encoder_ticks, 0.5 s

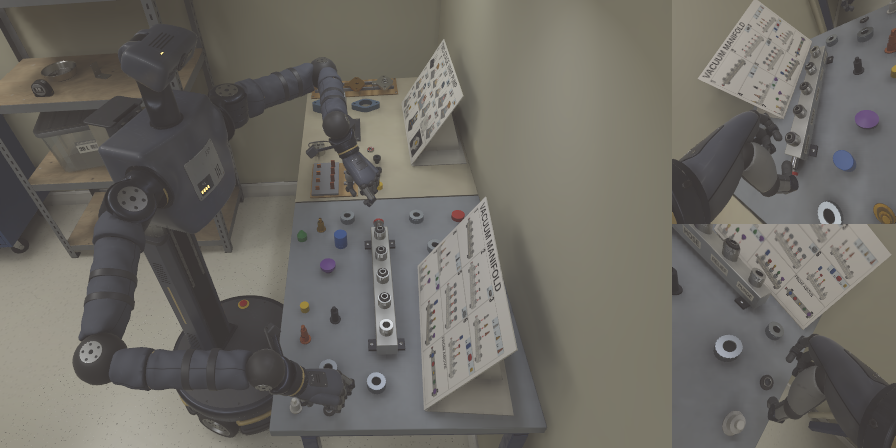R joints 52 65 -58 89 84 -50 -15, 577 -359 58, 0 0 -100, 85 53 0, 39, tips 15 8 120, 16 79 112, 6 44 75, -10 40 67, -21 39 60. L joints 82 62 -84 127 63 -62 41, 474 172 153, 0 0 -100, -87 49 0, 20, tips 17 -22 106, 17 -72 107, 6 -43 74, -10 -41 65, -21 -39 60. Torso joints 713. Base. Camera 833 -791 1062, -30 65 -69, 93 35 -7
2640,2787,1389,3064,3002,1474,1881,39,15,8,120,16,79,112,6,44,75,-10,40,67,-21,39,60,2986,2756,1088,3496,2768,1342,2514,20,17,-22,106,17,-72,107,6,-43,74,-10,-41,65,-21,-39,60,713,0,0,2048

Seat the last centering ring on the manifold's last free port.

2601,2768,1381,3035,2992,1522,1859,23,16,20,106,16,72,108,6,44,75,-10,40,66,-21,39,60,2986,2756,1088,3496,2768,1342,2514,20,17,-22,106,17,-72,108,6,-43,74,-10,-41,66,-21,-39,60,713,0,0,2048
